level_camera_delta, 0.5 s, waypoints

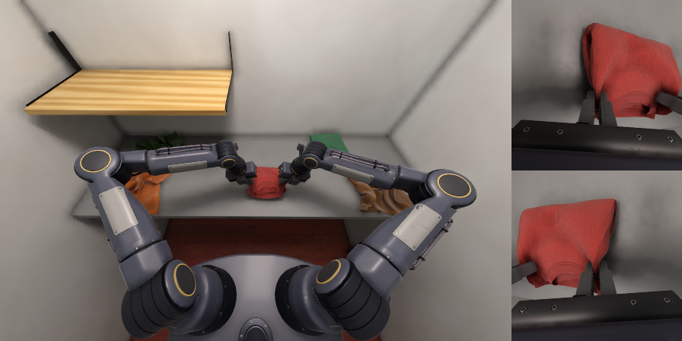R 116 604 407, -31 94 17, 95 31 0, 8. L -25 604 408, 31 94 17, 95 -31 0, 6. Base. Head 0 52. Camera 1468, 0 79 61, 100 0 0

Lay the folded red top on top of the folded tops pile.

R530395558522507499501 L530394559523493500498 B500500500 E501499
